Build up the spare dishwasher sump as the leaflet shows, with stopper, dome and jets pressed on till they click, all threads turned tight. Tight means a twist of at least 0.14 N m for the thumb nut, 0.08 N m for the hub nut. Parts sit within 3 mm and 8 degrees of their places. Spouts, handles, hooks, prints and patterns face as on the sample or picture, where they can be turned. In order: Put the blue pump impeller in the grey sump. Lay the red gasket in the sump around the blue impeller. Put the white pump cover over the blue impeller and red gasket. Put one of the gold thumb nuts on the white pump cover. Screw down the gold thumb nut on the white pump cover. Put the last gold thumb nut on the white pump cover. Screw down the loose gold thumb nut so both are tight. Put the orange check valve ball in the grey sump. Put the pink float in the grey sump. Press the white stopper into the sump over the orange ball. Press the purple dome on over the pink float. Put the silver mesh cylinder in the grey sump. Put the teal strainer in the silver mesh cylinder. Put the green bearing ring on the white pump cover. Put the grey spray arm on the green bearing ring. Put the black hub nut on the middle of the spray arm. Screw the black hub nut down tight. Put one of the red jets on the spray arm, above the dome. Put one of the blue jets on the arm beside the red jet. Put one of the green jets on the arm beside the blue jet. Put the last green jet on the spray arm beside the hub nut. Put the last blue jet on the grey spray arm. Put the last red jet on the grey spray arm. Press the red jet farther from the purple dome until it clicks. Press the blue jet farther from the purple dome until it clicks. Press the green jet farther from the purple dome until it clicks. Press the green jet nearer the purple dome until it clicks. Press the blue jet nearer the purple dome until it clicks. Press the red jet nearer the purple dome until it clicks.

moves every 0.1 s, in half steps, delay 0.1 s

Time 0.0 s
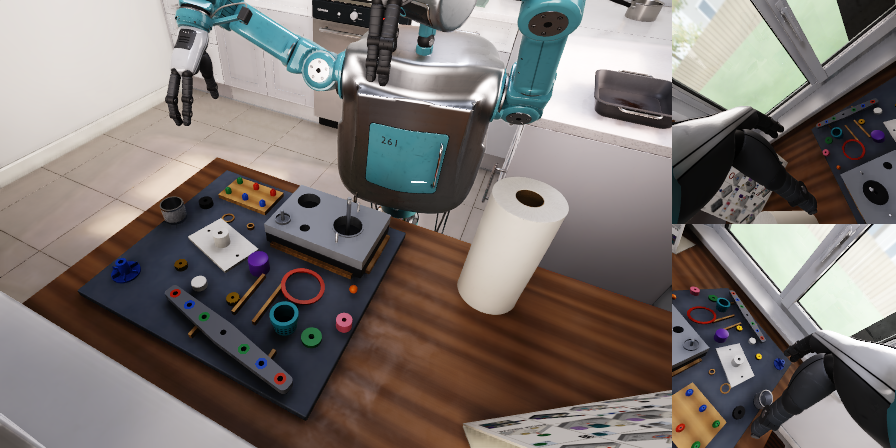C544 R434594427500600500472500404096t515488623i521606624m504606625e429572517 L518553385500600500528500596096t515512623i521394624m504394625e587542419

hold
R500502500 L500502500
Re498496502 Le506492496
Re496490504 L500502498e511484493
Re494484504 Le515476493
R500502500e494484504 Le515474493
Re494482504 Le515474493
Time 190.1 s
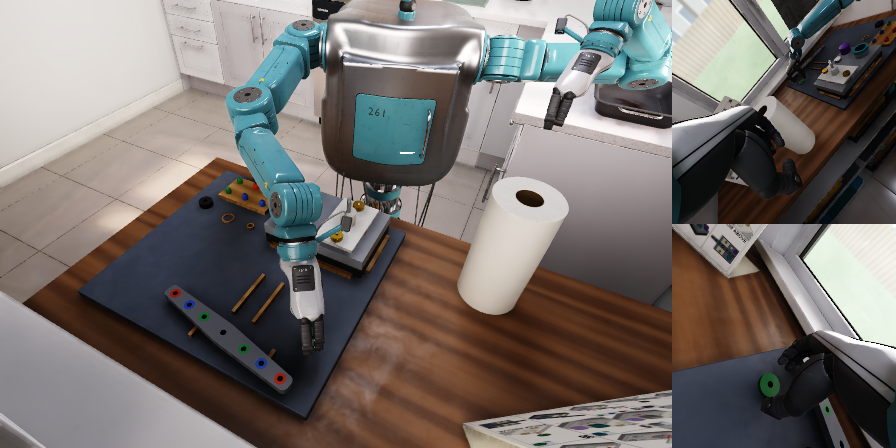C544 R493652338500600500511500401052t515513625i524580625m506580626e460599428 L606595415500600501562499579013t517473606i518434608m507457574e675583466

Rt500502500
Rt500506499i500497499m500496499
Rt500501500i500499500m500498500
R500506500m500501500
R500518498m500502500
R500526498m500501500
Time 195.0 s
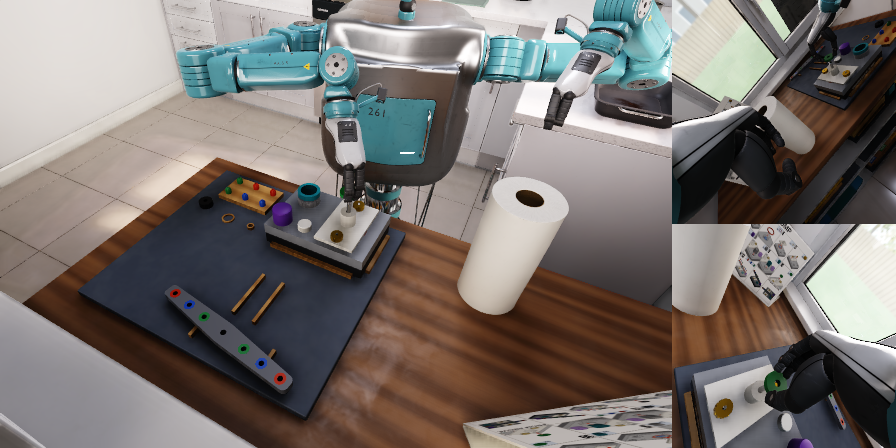C544 R510622397500600500511500401028t515521625i524564625m506566625e436582440 L606595415500600500562499579013t517473606i518434608m507457574e675583466

R502510496500500502500
R502512498
R502512500500500502500
R502510500
R500508500
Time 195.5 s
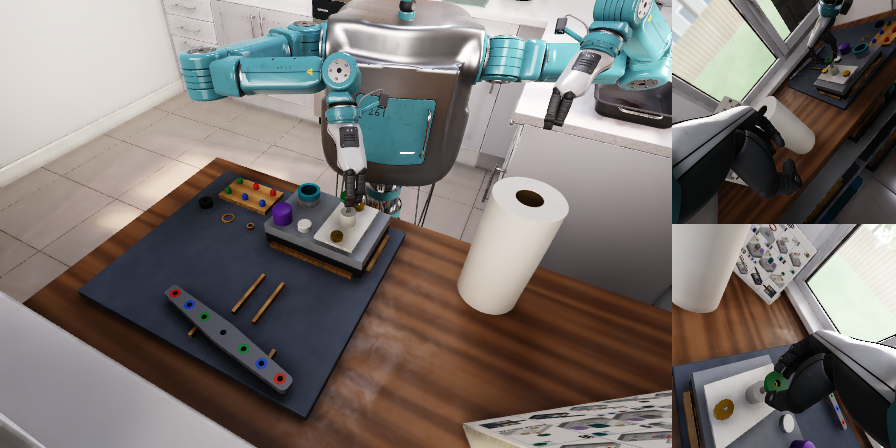C544 R510624397498600500511500401029t515521625i524564625m506566625e437583440 L606595415500600500562499579013t517473606i518434608m507457574e675583466

hold
hold
hold
R500512500
R500522502
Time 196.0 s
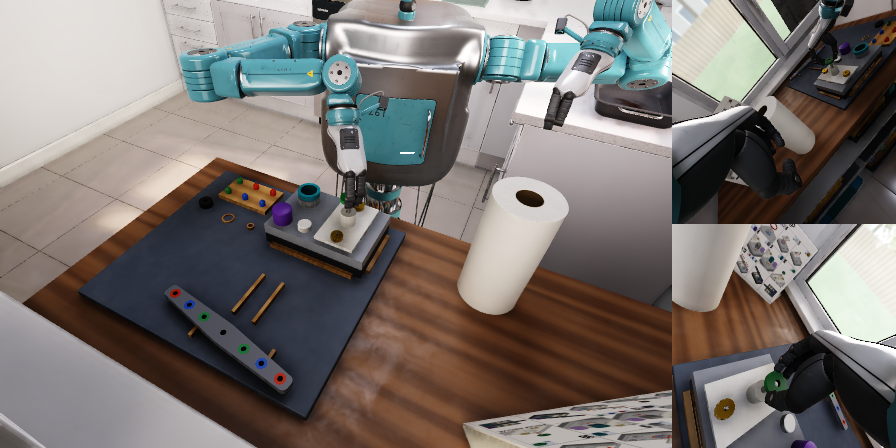C544 R510625397498600500511500401029t515521625i524564625m506565625e437584439 L606595415500600500562499579013t517473606i518434608m507457574e675583466

R500530500
R500530500502500498500t500510498
R500526500
R500518500
R500510500
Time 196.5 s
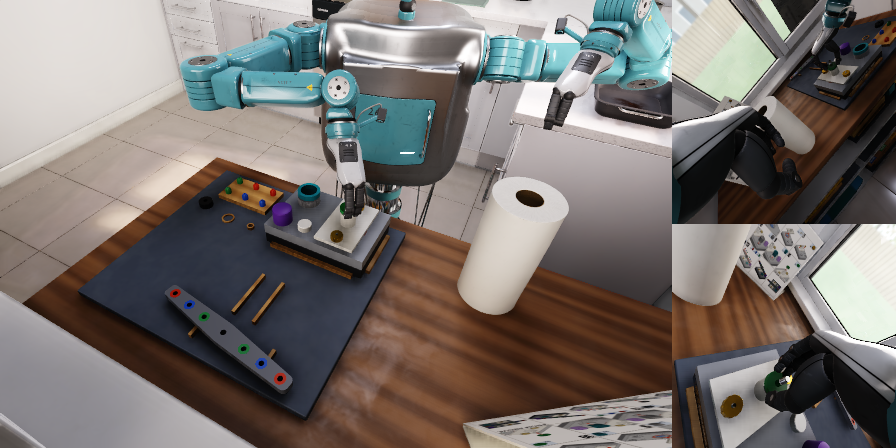C544 R510632397499600501511501401028t514521624i524564625m506566625e437588440 L606595415500600501562499579013t517473606i518434608m507457574e675583466

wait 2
Rt500505499i500498499m500497499
Rt501500500i500499500m500499500
Rt500499500i500501500m500501500
Rt500499500i500502500m500502500
Rt500499500i500503500m500503500
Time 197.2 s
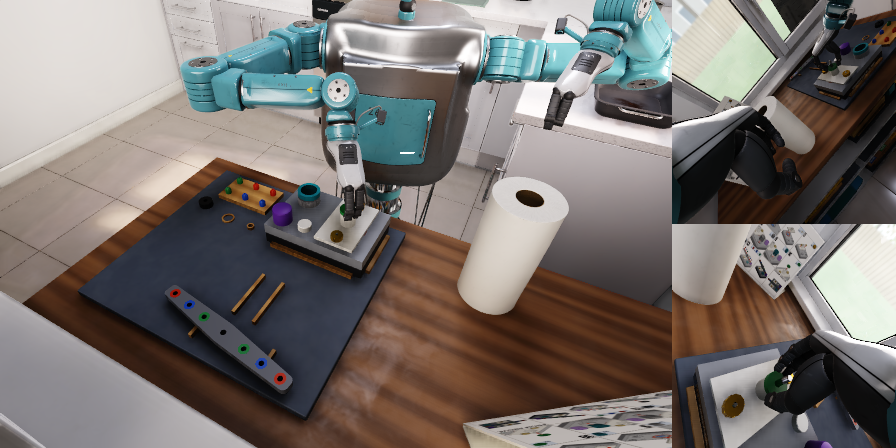C544 R510633397499600501511501401032t514519625i524565625m506567625e437589440 L606595415500600500562499579013t517473606i518434608m507457574e675583466

Rt500498500i500503500m500503500
Rt500494500i500510500m500509500
Rt501496500
Rt501500500i500507500
hold
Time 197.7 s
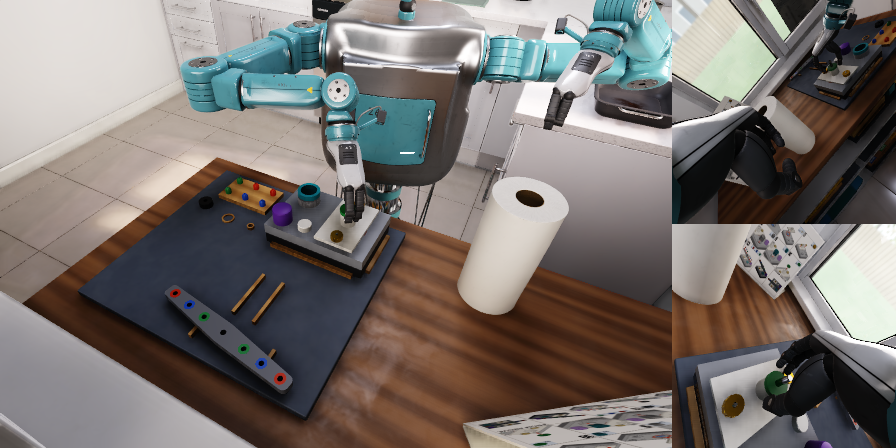C544 R510633397499600501511501401046t515515625i524576625m506576626e437589440 L606595415500600500562499579013t517473606i518434608m507457574e675583466

hold
hold
R500480500t500498500i500503500m501503500
R498458498
R491440491500502500500i500502500m500502500
R478438476500508500500e495462506
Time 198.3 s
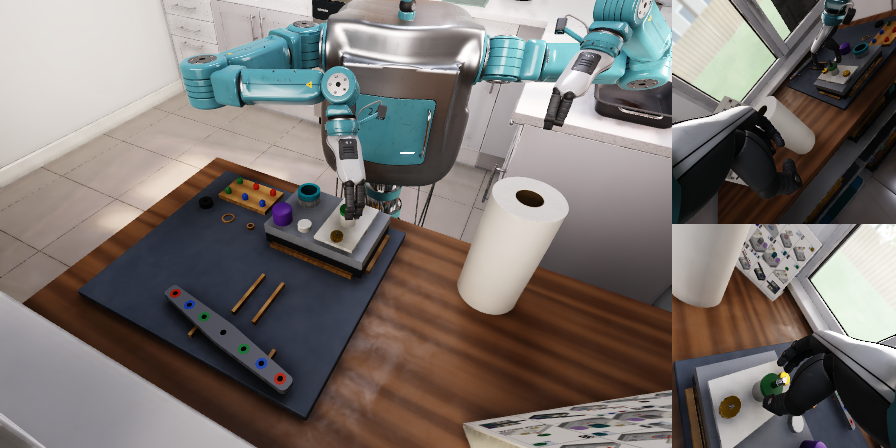C544 R510629397499600501511501401048t515515625i524579625m507579626e437587440 L606595415500600501562499579013t517473606i518434608m507457574e675583466

R458470453500518500500
R440508433500524500500
R430530423498526500500
R427532422498528500500
R430532423498528500500
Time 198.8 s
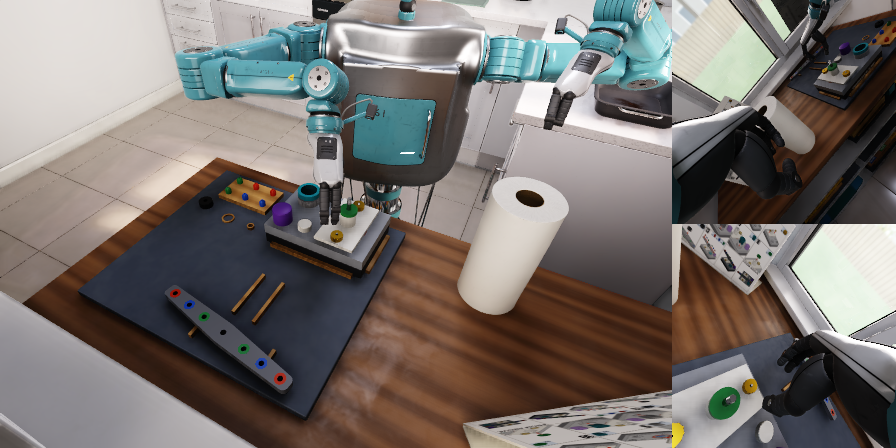C544 R496625382499600501492501400049t515515625i524579625m506579626e434585442 L606595415500600500562499579013t517473606i518434608m507457574e675583466

R432532423498528500500e506512496
R431534421498528500500e511510491
R429532421498528500500
R432532423498528500500
R432532423498528500500
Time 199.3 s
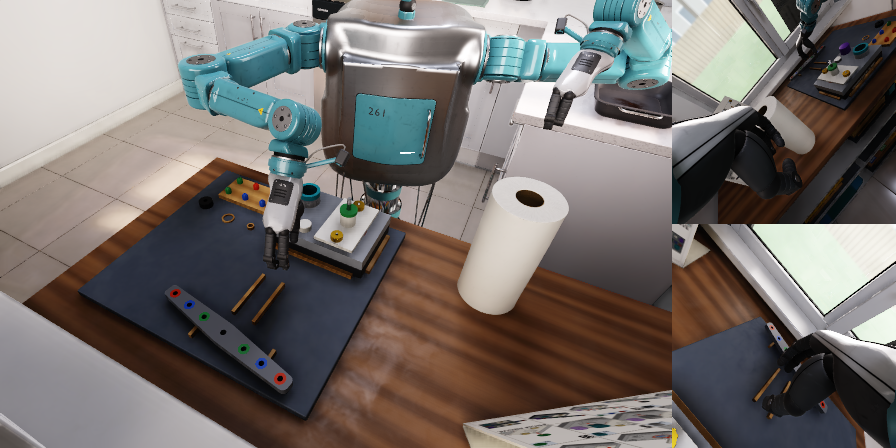C544 R479633363500600501469501405049t515515625i524579625m506579626e436588440 L606595415500600500562500579013t517473606i518434608m507457574e675583466

R431532421498528500500
R431532421498528500500
R436530425498526500500
R442528430498524500500
R460530451498516502500
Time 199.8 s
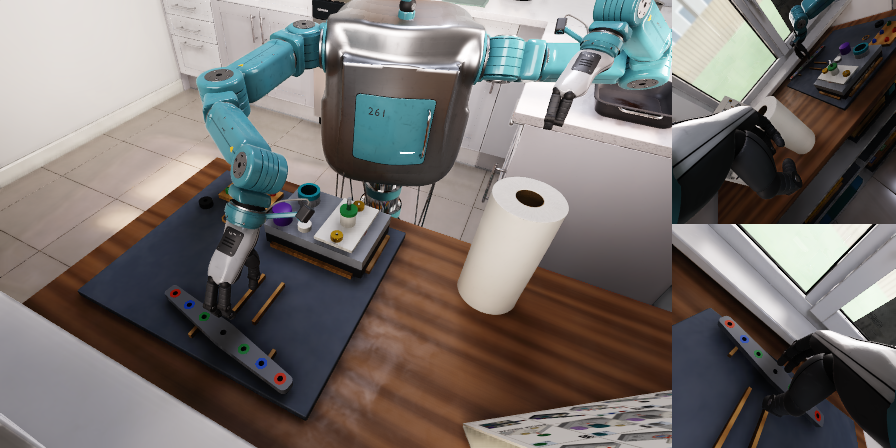C544 R461641344501600501447501415049t515515625i524579625m506579626e447593433 L606595415500600500562499579013t517473606i518434608m507457574e675583466

R480530474496508502500
R493520489
R498508496498502500500
hold
hold
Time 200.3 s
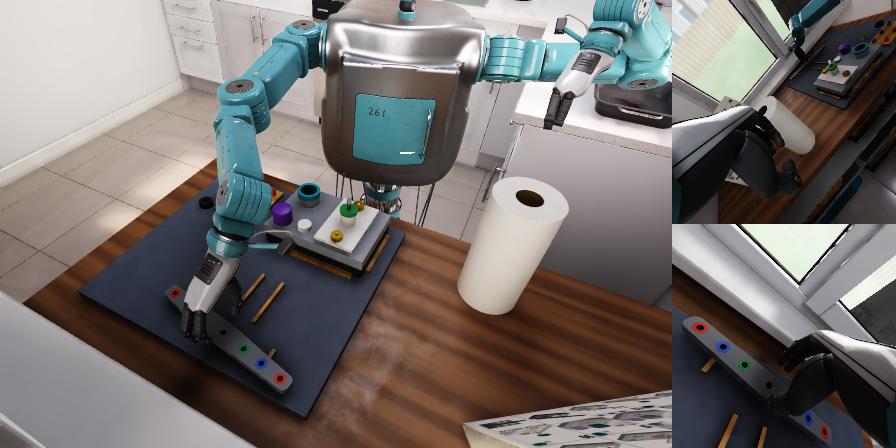C544 R455647337500600499440500420049t515515625i524579625m506579626e456595429 L606595415500600500562499579013t517473606i518434608m507457574e675583466

hold
hold
hold
R500510500
R500520500
R500528500502500500500
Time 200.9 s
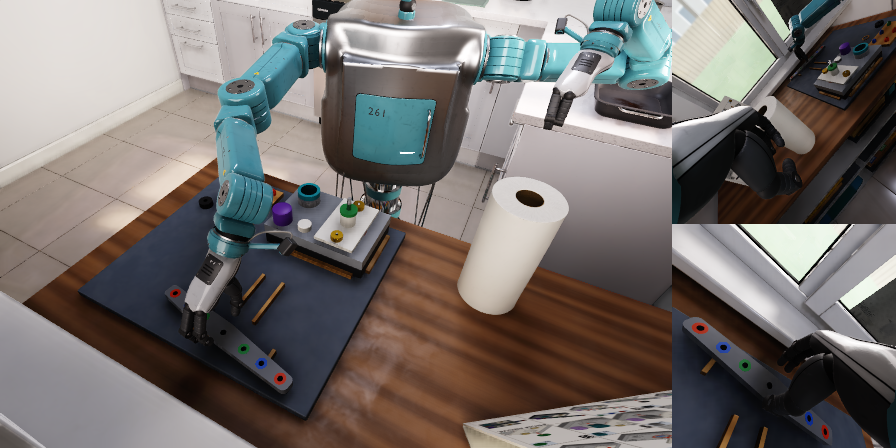C544 R455647337500600499440499420049t515515625i524579625m506579626e456596429 L606595415500600500562499579013t517473606i518434608m507457574e675583466

R500528500
R500526500
R500520500
R500512500
hold
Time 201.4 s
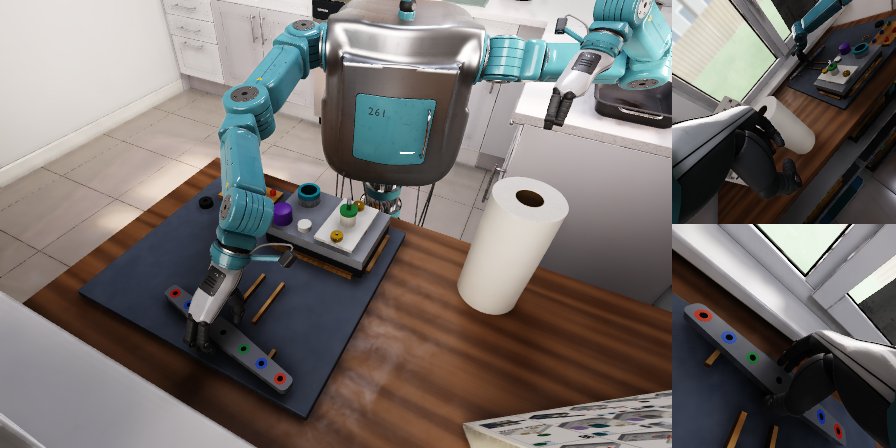C544 R455654337500600500440500420049t515515625i524579625m506579626e458599429 L606595415500600501562499579013t517473606i518434608m507457574e675583466

hold
hold
Rt500506500i500495500m500495500
hold
Ri500495500m500495500
Rt500505500i500495500m500495500
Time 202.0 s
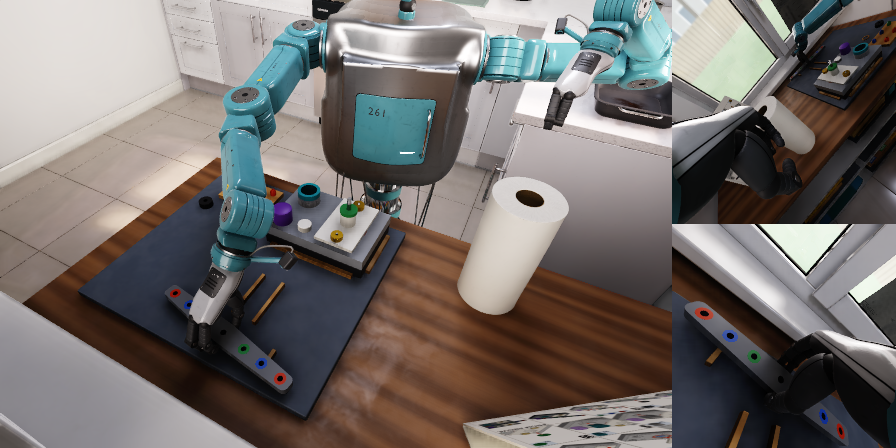C544 R455655337500600500440500420040t515520625i524574625m506574626e458599429 L606595415500600500562499579013t517473606i518434608m507457574e675583466

Ri500495500m500495500
Rt500501500i500499500m500499500
Rt501507498i499498499m500497498
Rt501514497i499495499m500494498
Rt501518495i499492498m500492497
Rt501517496
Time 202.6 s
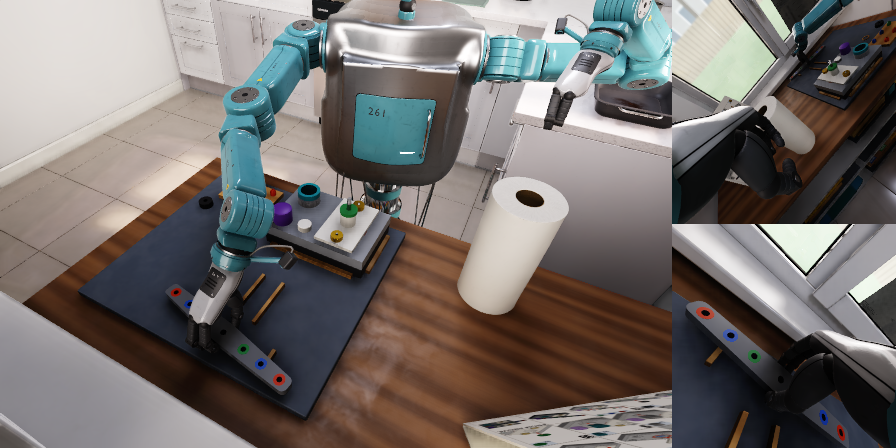C544 R455655337500600500440500420035t515522624i524573625m506572625e458599429 L606595415500600501562499579013t517473606i518434608m507457574e675583466

R502490502i499491498m500491497
R506474505e484480503
R520462520500498500500m500491498
R538458545500496500500
R553460562500494500500
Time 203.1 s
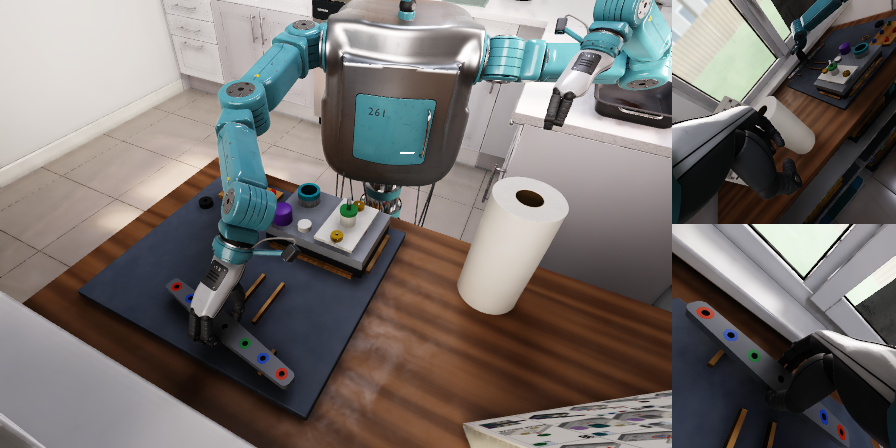C544 R458649340500600500440500420035t515522624i524572625m507572625e451595431 L606595415500600501562499579013t517473606i518434608m507457574e675583466

R560460571502494500500
R564460573502494500500
R566460573502494500500
R566460573502494500500e481478512
R564460573502494500500e485474509
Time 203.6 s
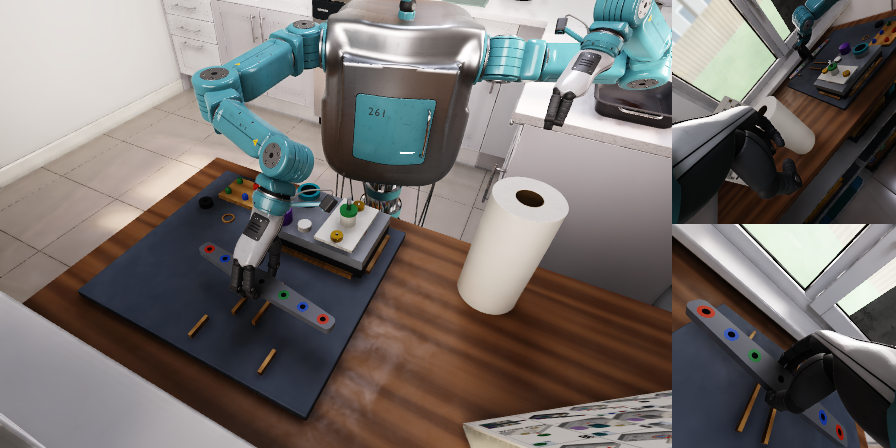C544 R472640356499600500444499417035t515522624i524572625m507572625e442592436 L606595415500600501562499579013t517473606i518434608m507457574e675583466

R564460573500494498500
R566460573502494498500
R566458573502494500500
R566460573502494500500
R566460573502494500500e517472491
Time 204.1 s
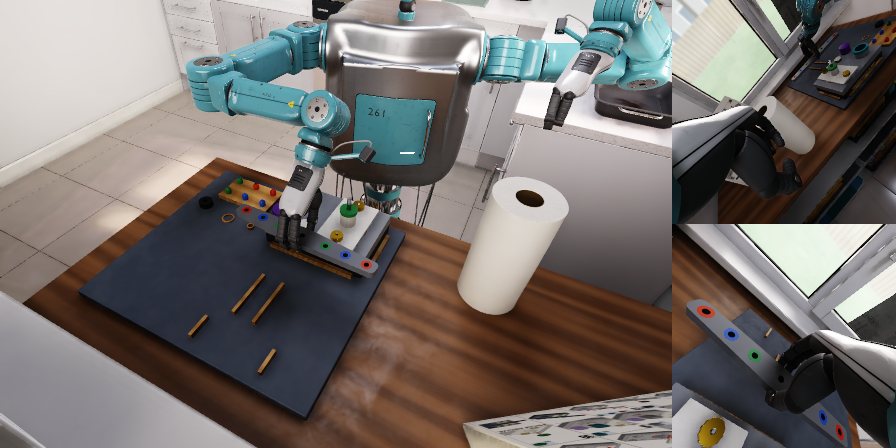C544 R489630375500600500449499414035t515522624i524572625m507572625e440587437 L606595415500600501562499579013t517473606i518434608m507457574e675583466

R566460573502494500500e525448490
R566462571500494500500e530424494
R562468569502494500500e532418497
R547486554502496500500e532450495
R527510530e518486495
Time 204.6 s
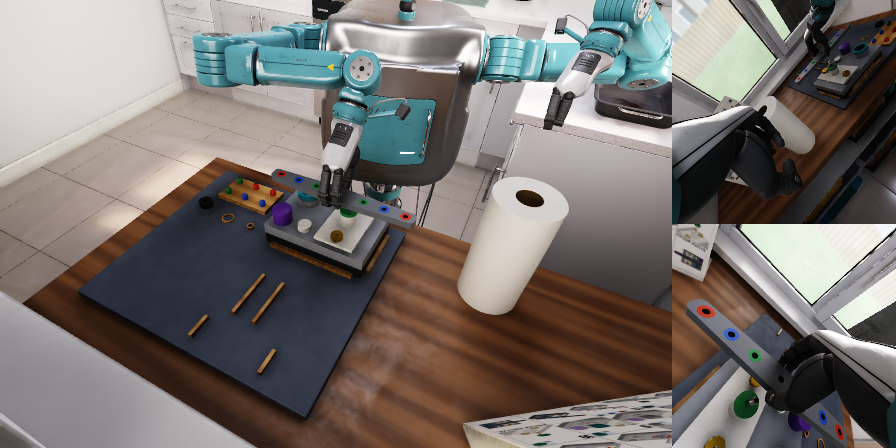C544 R506620394500600499454499411035t515522624i524572625m507572625e447572435 L606595415500600501562499579013t517473606i518434608m507457574e675583466

R511522511e507510493
Re500506498
R502504500
hold
hold
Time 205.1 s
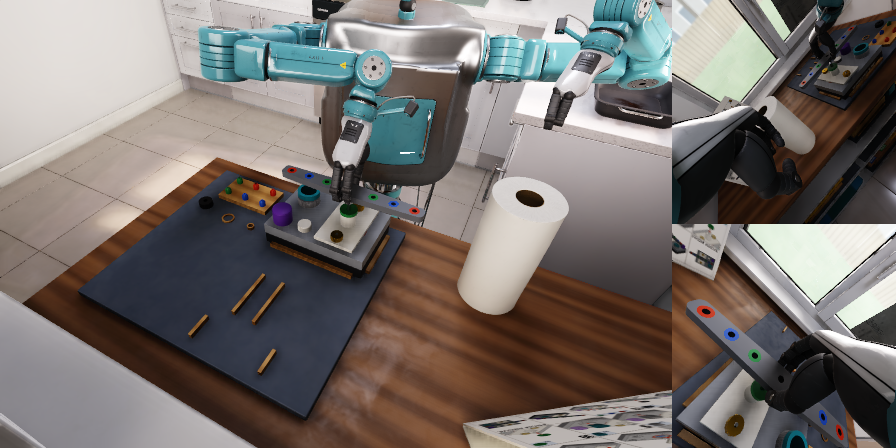C544 R510622398500600500455500411035t515522624i524572625m507572625e449571434 L606595415500600500562500579013t517473606i518434608m507457574e675583466

hold
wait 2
R500500500
R500504500500498500500
R500506500500496502500
R500508500
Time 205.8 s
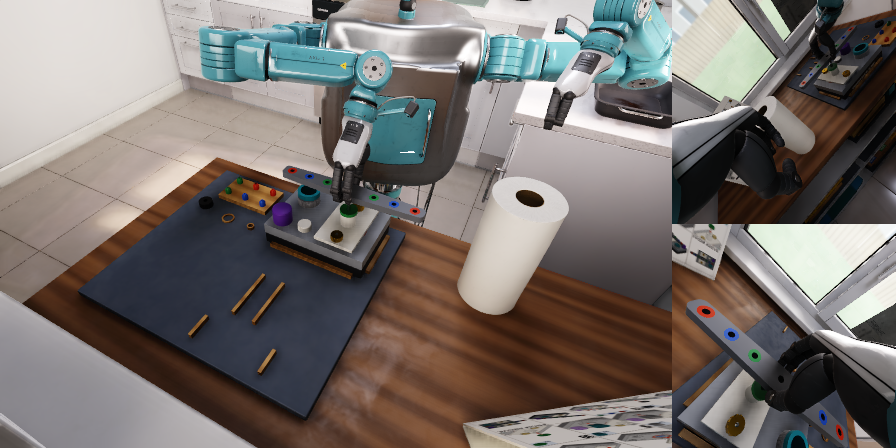C544 R510623398500600500455500411035t515522624i524572625m507572625e449572434 L606595415500600501562499579013t517473606i518434608m507457574e675583466

R500510500
R500512500
R500512500
R500512500
R500510500
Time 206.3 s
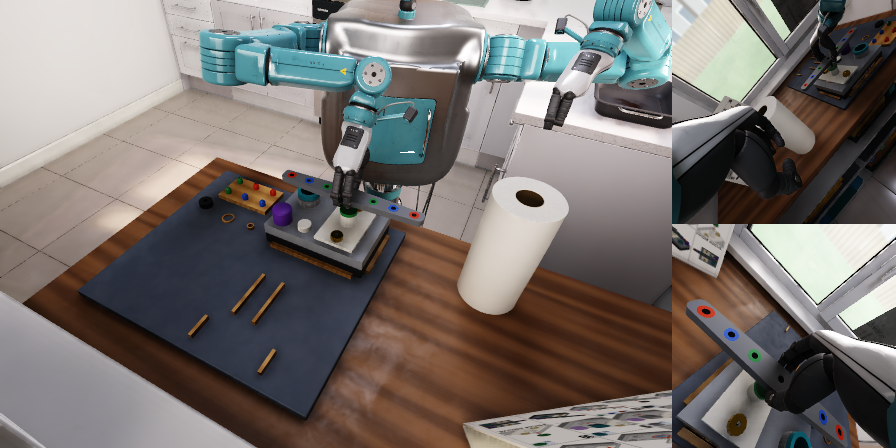C544 R510626398499600500456499410035t515522624i524572625m507572625e449573434 L606595415500600500562499579013t517473606i518434608m507457574e675583466

R500510500
R500510500
R500510500
R500510500
R500512500
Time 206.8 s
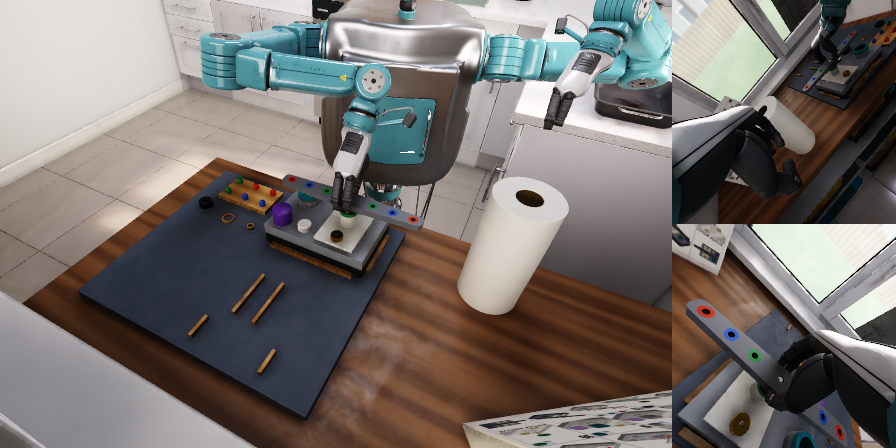C544 R510628398499600500456499410035t515522624i524572625m507572625e449575433 L606595415500600500562499579013t517473606i518434608m507457574e675583466

R500512500
R500510500
R500510500
hold
hold
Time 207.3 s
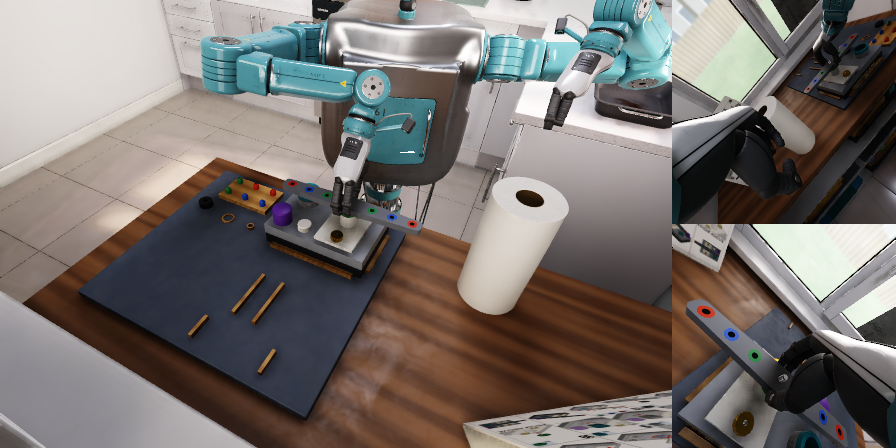C544 R510632398499600500456500410035t515522624i524572625m507572625e449576433 L606595415500600500562499579013t517473606i518434608m507457574e675583466

hold
Rt500508499i500496500m500495499
R500500500t500501500i500499500m500499500
Rt500499500i500501500m500501500
Rt500499500i500502500m500502500
Rt500499500i500503500m500502500
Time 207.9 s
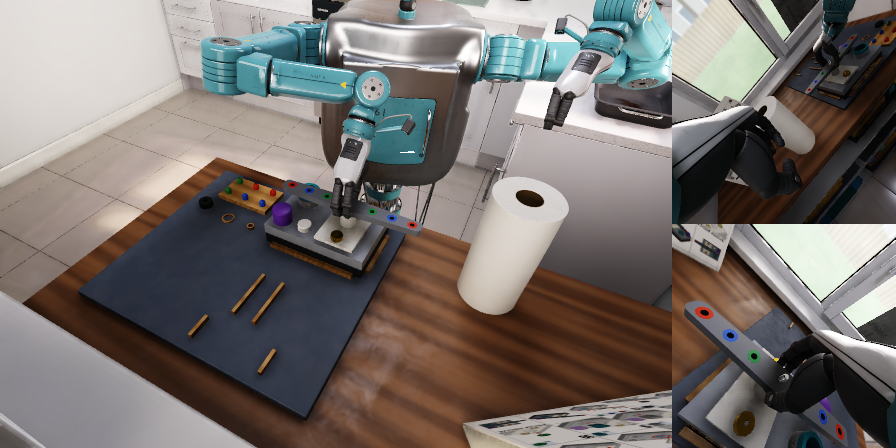C544 R510632398499600500456499410038t515520624i524573625m507573626e449576433 L606595415500600500562499579013t517473606i518434608m507457574e675583466

Rt500498500i500503500m500503500
Rt500495500i500504500m500505500
hold
Rt500497500
hold
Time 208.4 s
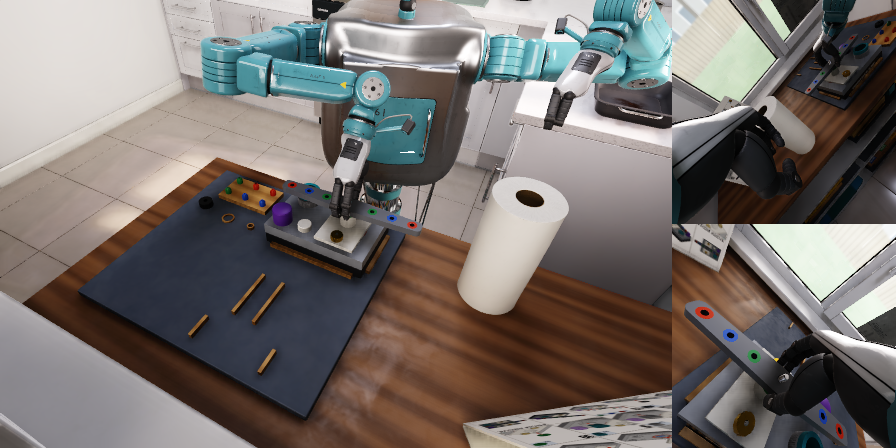C544 R510632398499600500456500410047t515516624i524578625m507578626e449576433 L606595415500600500562499579013t517473606i518434608m507457574e675583466

hold
hold
R500478500t500501500i500499500m500499499
R498456500
R484434505500496500500
R465430513502494500500
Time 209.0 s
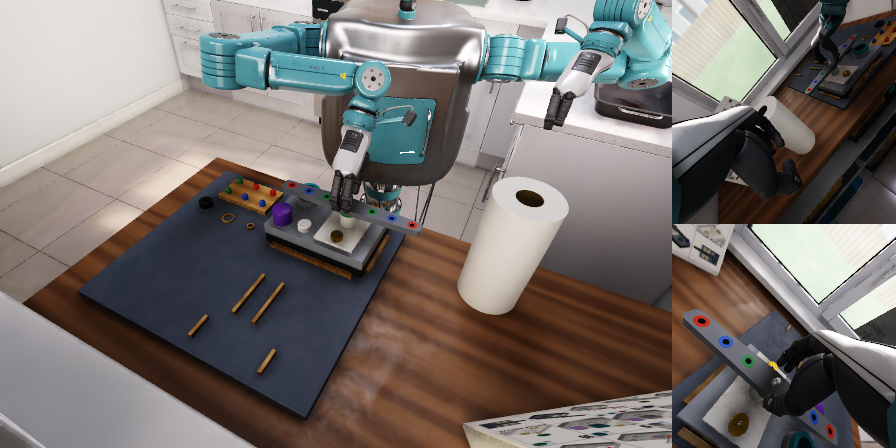C544 R509626398499600500456500410047t515516624i524578625m507578625e449574433 L606595415500600501562499579013t517473606i518434608m507457574e675583466

R434458523502488500500e428482548
R408496532500482500500e401504568
R394518535500480500500e391524587
R393522537500482500500e394532601
R397522537502482500500e405534612
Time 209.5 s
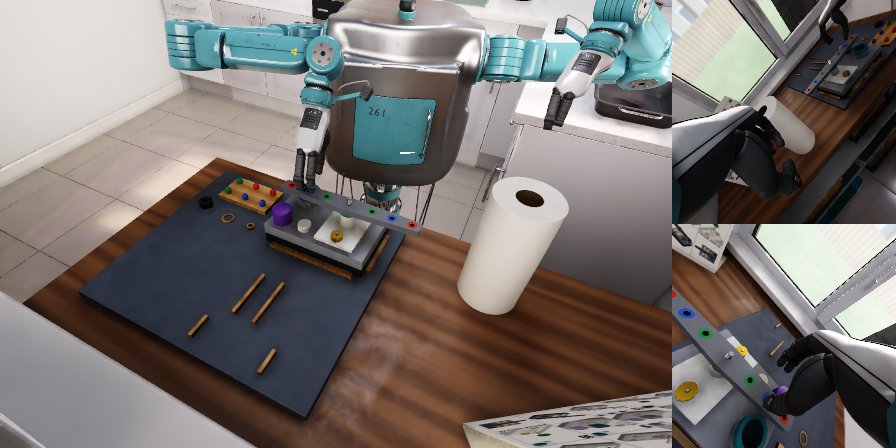C544 R486621406499600500471500404047t515516624i524577625m507578625e424574454 L606595415500600501562500579013t517473606i518434608m507457574e675583466

R397522537502480500500
R395524537500480500500
R393524537500480500500
R395522537500482500500
R394522535500482500500
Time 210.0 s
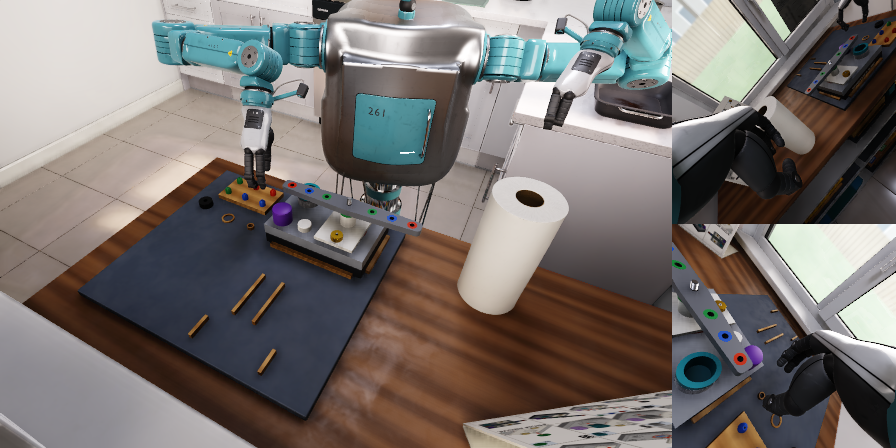C544 R459627416500600500488500401047t515516624i524577625m507578625e407585490 L606595415500600501562500579013t517473606i518434608m507457574e675583466

R394522535502480500500
R395524537502480500500
R397530537500482502500e510522600
R402540534500482502500e514520579
R422560526500484500500e513514555
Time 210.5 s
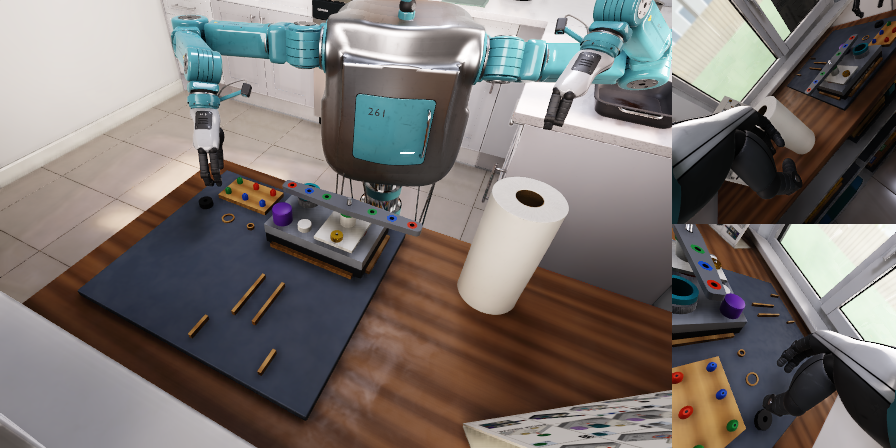C544 R434633425500600501504501400047t515516624i524577625m507578625e408590515 L606595416500600501562499579013t517473606i518434608m507457574e675583466

R445574519500490500500e508504529
R471570512500494502500e503502514
R488552505e500502502
R496528500
hold
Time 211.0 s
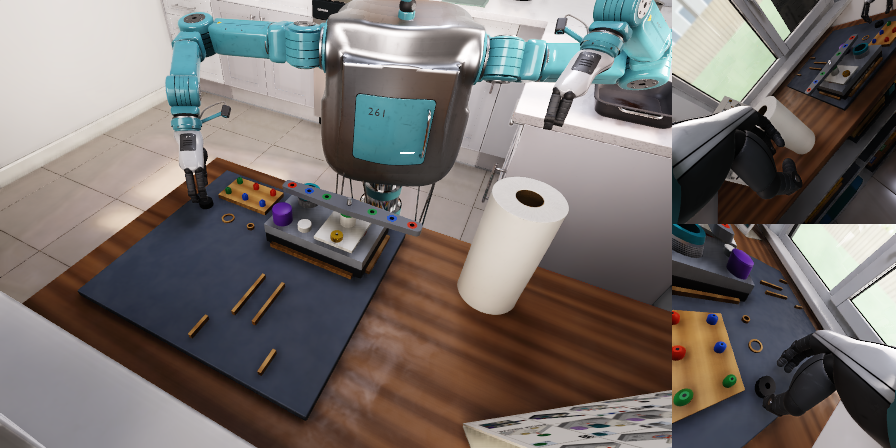C544 R424649429500600500511501401047t515516624i524577625m507578625e410592523 L606595415500600501562499579013t517473606i518434608m507457574e675583466

hold
hold
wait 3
R500514500t500501500i500499500
R500530500500500498500t500506500i500497500m500498500
R500536500t500502500i500498500
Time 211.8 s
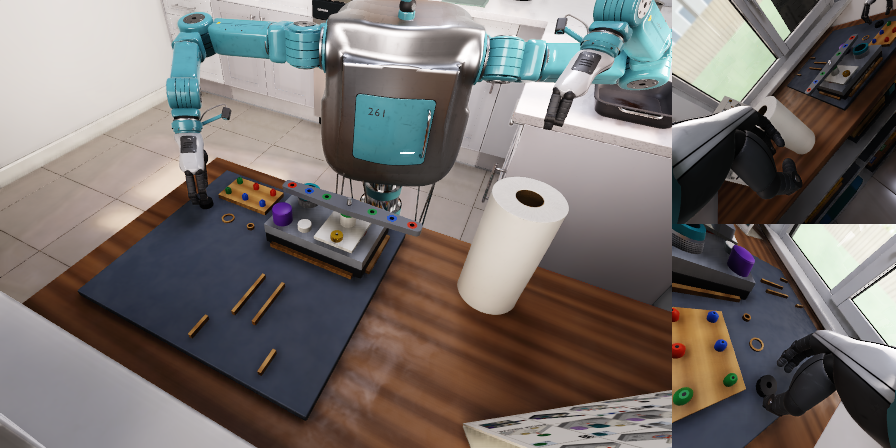C544 R424651428500600500511500401046t515516624i524577625m507578625e410592523 L606595415500600500562499579013t517473606i518434608m507457574e675583466

R502532500t500504500i500498500
R502520502t500499500i500499500m500499500
Ri499500500
Ri500501500
R500500500
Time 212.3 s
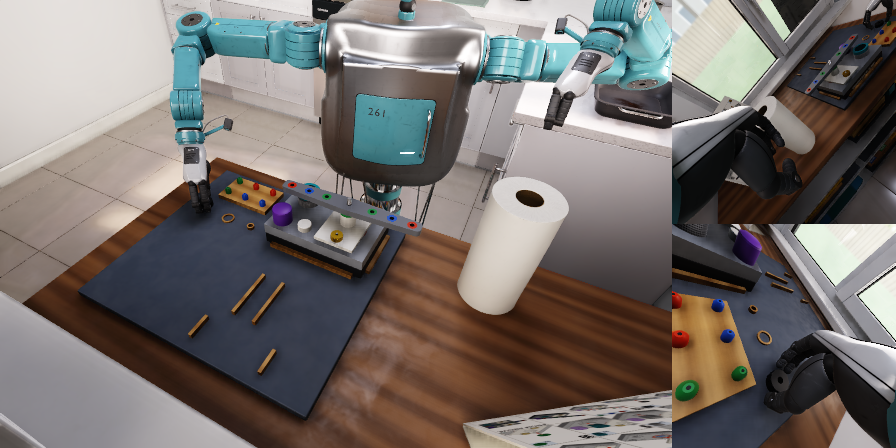C544 R424657429500600500511500401042t515518624i524575625m507576625e410592522 L606595415500600500562499579013t517473606i518434608m507457574e675583466

hold
Rt500505500i500495500m500496500
hold
Rt500505500i500495500m500496500
Rt500504500i500495500m500496500
Rt500504500i500495500m500496500
Rt500504500i500495500m500496500
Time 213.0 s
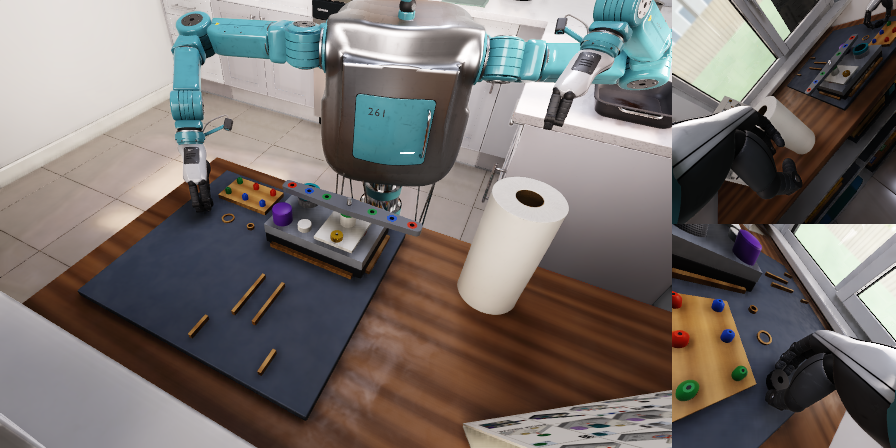C544 R424657429500600500511500401031t515524625i524569625m507571625e410592522 L606595415500600501562499579013t517473606i518434608m507457574e675583466

Rt500499500i500500499m500496501
Rt500504499i500498499m500499500
Rt501509498i499496499m500499499
Rt501514497i499494499m500497498
R500490500i499494499m499496498
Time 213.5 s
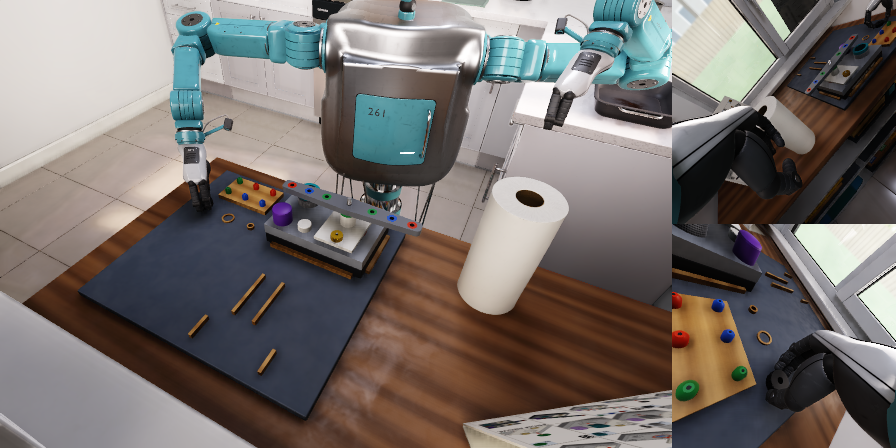C544 R424657429500600500511500401027t515525624i524567625m507569625e410592522 L606595415500600500562499579013t517473606i518434608m507457574e675583466

R500470500i499493498m499495498
R508442495500496500500
R521418492500492500500
R543412484500484500500
R564422477500476500500
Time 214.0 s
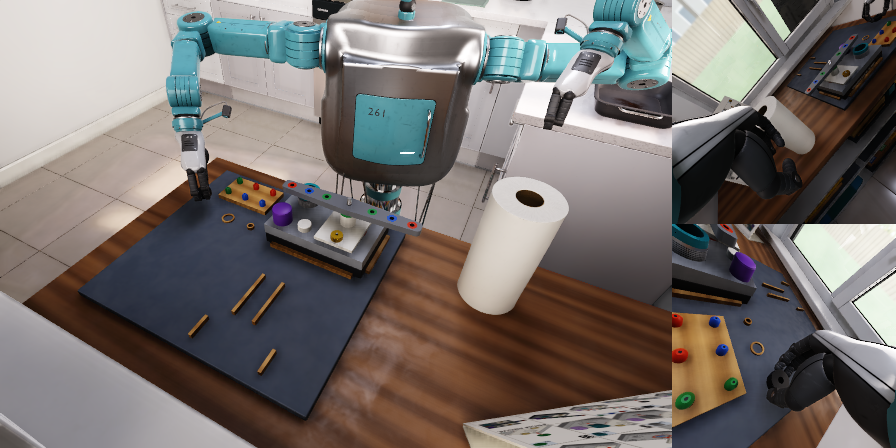C544 R426646428500600500513500401026t515526624i524567625m506568625e410591522 L606595415500600500562499579013t517473606i518434608m507457574e675583466

R584438471500468500500
R596454466500464500500
R599462464500462500500
R601466464500462500500
R602468466500462498500
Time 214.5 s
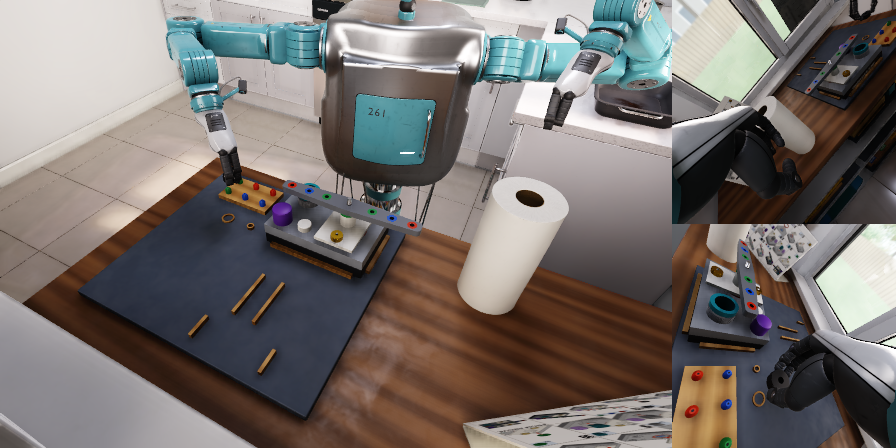C544 R448630420500600500541500409026t515526624i524566625m506568625e407588507 L606595415500600500562499579013t517473606i518434608m507457574e675583466

R604470465500462498500e508474403 Le502500500
R601470464500462498500e516470400
R601466464500462500500e524468398
R602468466500460500500e534472397
R601468464498460500500e542470400
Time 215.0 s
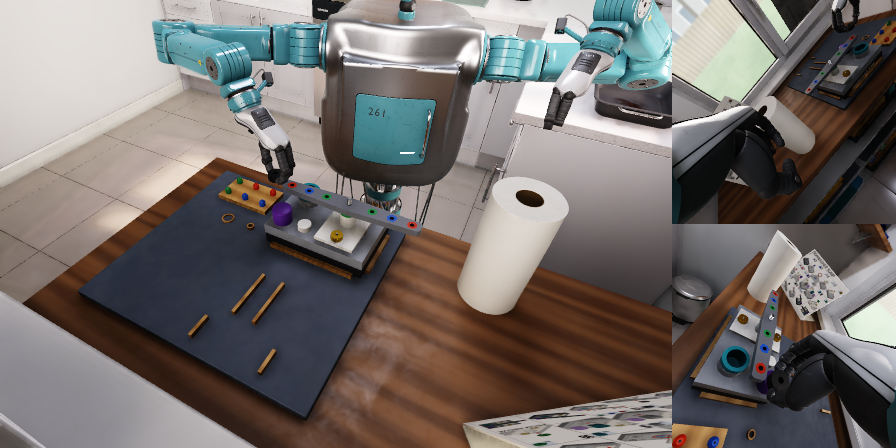C544 R477621409500600501572501431026t515526624i524566625m506568625e412580474 L606595415500600500562499579013t517473606i518434608m507457574e675583466

R601468464498462498500
R602468466500462498500
R598484468500464498500
R588510469500468500500
R562532477500476500500
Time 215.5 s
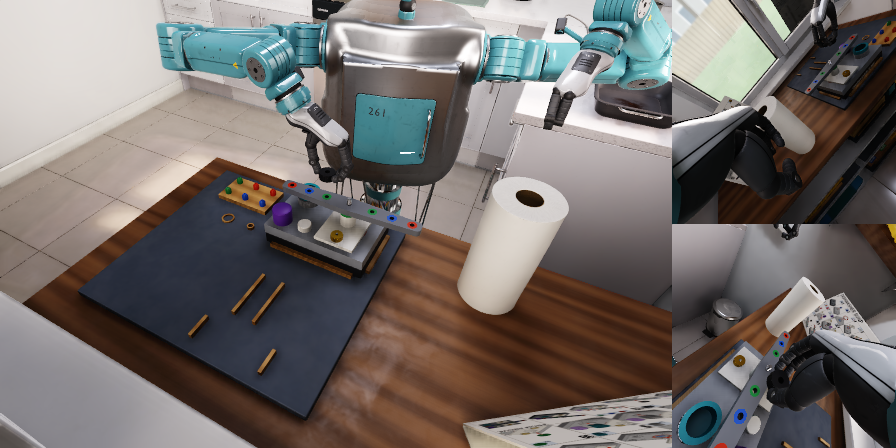C544 R504614400500600500592500460026t515526624i524566625m506568625e427576450 L606595415500600500562499579013t517473606i518434608m507457574e675583466

R531542489498488498500
R508534497498496498500
R498518500
R500504500
hold
